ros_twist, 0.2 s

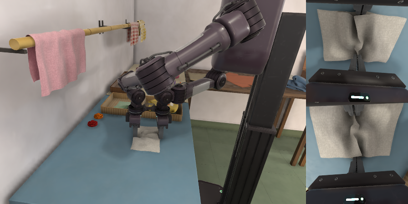R 313 102 13, -2 -1 -100, 35 -94 0, 1. L 431 140 14, 0 0 -100, -29 96 0, 2. Base. Camera 144 895 547, 24 -88 -40, -96 -29 6

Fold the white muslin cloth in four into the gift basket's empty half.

right_twist: {linear: {x: -0.001, y: -0.001, z: 0.005}, angular: {x: 0.00, y: -0.01, z: -0.02}}
right_gripper: {position: 0.000}
left_twist: {linear: {x: 0.000, y: -0.001, z: 0.005}, angular: {x: 0.00, y: 0.00, z: 0.00}}
left_gripper: {position: 0.000}
cmd_vel: {linear: {x: 0.000, y: 0.000}, angular: {z: 0.00}}
